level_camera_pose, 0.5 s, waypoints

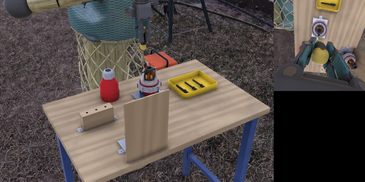R 13 586 1337, 3 100 1, 34 0 -94, 31. Base. Camera 913, -1 54 84, 100 2 0
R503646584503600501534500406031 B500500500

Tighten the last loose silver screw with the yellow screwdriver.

R503646585502600503598499481022
